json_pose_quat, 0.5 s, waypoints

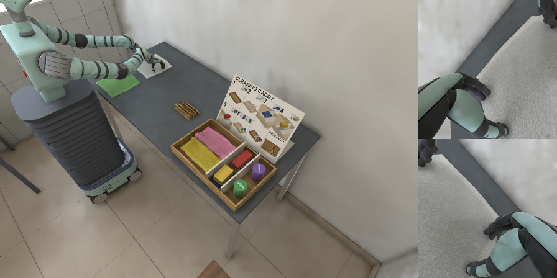R 636 -34 815, 0 0 -100, 100 2 0, 54, tips 13 6 104, 18 72 106, 4 73 105. L 633 141 815, 0 0 -100, -100 -2 0, 54, tips 13 -6 104, 18 -73 105, 4 -73 105. Base. Camera -50 -1376 1858, 41 47 -78, 76 -65 0
{"right": {"position": [0.636, -0.034, 0.815], "rotation": [0.001, 0.701, 0.713, 0.001], "gripper": 0.054, "thumb": [0.013, 0.006, 0.104], "index": [0.018, 0.072, 0.106], "middle": [0.004, 0.073, 0.105]}, "left": {"position": [0.633, 0.141, 0.815], "rotation": [0.000, -0.713, 0.701, 0.000], "gripper": 0.054, "thumb": [0.013, -0.006, 0.104], "index": [0.018, -0.073, 0.105], "middle": [0.004, -0.073, 0.105]}, "base": [0.000, 0.000, 0.000]}

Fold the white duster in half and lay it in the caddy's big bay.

{"right": {"position": [0.636, -0.034, 0.813], "rotation": [0.000, 0.701, 0.713, 0.000], "gripper": 0.033, "thumb": [0.013, 0.012, 0.104], "index": [0.018, 0.066, 0.105], "middle": [0.004, 0.067, 0.105]}, "left": {"position": [0.633, 0.141, 0.814], "rotation": [0.000, -0.713, 0.701, 0.001], "gripper": 0.033, "thumb": [0.013, -0.012, 0.104], "index": [0.018, -0.066, 0.105], "middle": [0.004, -0.066, 0.105]}}
